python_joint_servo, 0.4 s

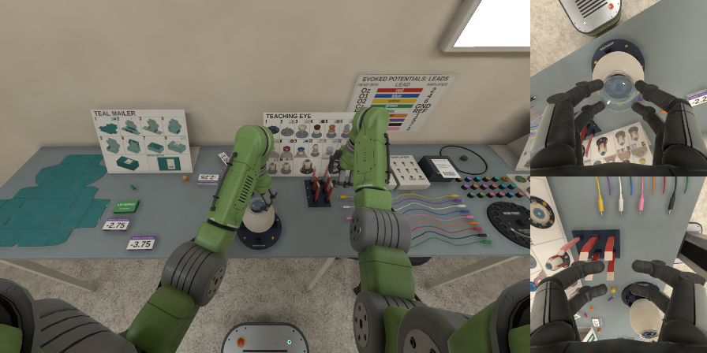R joints 10 18 60 31 131 143 -65, 600 -264 192, 0 12 -99, -100 -1 0, 33, tips 19 -25 131, 18 25 131, -18 24 131, -18 -24 131. L joints -22 -4 78 43 109 160 15, 496 26 206, -1 1 -100, 45 89 0, 43, tips 18 30 146, 18 -29 146, -18 -28 146, -18 29 146. Torso joints 808. Base. Head 0 50. Camera 112 -2 790, 64 0 -77, 0 -100 0
right.servo_j([0.182, 0.321, 1.046, 0.546, 2.284, 2.498, -1.134])
right.gripper.move(0.033)
right.move_thumb(0.019, -0.025, 0.131)
right.move_index(0.018, 0.025, 0.131)
right.move_middle(-0.018, 0.024, 0.131)
right.move_ring(-0.018, -0.024, 0.131)
left.servo_j([-0.392, -0.071, 1.355, 0.754, 1.904, 2.796, 0.255])
left.gripper.move(0.043)
left.move_thumb(0.018, 0.030, 0.146)
left.move_index(0.018, -0.029, 0.146)
left.move_middle(-0.018, -0.028, 0.146)
left.move_ring(-0.018, 0.029, 0.146)
torso.move(0.808)
base.move(0.000, 0.000, 0.000)
head.move(0.001, 0.873)

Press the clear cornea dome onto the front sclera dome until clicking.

right.servo_j([0.183, 0.321, 1.046, 0.545, 2.284, 2.498, -1.135])
right.gripper.move(0.034)
right.move_ring(-0.018, -0.025, 0.131)
left.servo_j([-0.396, -0.059, 1.280, 0.814, 1.939, 2.763, 0.292])
left.gripper.move(0.028)
left.move_thumb(0.018, 0.022, 0.145)
left.move_index(0.018, -0.017, 0.143)
left.move_middle(-0.018, -0.016, 0.143)
left.move_ring(-0.018, 0.017, 0.143)
head.move(-0.002, 0.873)
